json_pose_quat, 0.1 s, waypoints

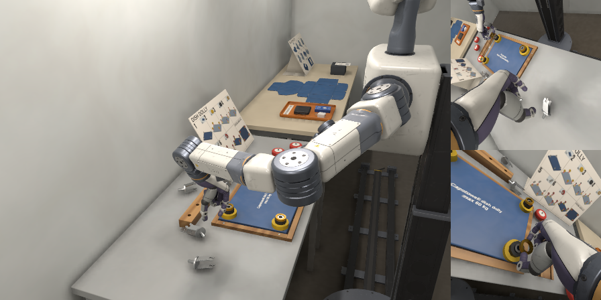R 346 -144 65, 1 0 -100, 99 -16 1, 18, tips 17 25 106, 17 71 107, 6 45 63, -10 42 56, -22 42 51. L 492 379 184, 11 22 -97, 41 88 25, 28, tips 15 -17 124, 15 -76 125, 6 -44 74, -10 -40 66, -21 -39 59. Base. Camera 88 1218 847, 35 -83 -44, -93 -37 -4
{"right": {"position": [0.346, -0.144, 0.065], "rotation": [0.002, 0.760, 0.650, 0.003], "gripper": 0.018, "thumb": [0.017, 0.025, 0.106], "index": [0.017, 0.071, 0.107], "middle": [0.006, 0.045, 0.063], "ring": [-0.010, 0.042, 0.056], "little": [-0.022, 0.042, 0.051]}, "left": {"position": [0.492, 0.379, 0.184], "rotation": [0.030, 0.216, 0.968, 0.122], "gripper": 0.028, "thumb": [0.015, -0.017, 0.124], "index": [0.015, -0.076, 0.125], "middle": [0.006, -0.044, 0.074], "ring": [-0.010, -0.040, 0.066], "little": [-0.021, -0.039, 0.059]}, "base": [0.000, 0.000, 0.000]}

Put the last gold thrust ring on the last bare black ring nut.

{"right": {"position": [0.343, -0.134, 0.056], "rotation": [0.003, 0.760, 0.650, 0.004], "gripper": 0.003, "thumb": [0.017, 0.032, 0.104], "index": [0.018, 0.064, 0.105], "middle": [0.006, 0.044, 0.063], "ring": [-0.011, 0.042, 0.056], "little": [-0.021, 0.041, 0.052]}, "left": {"gripper": 0.029}}
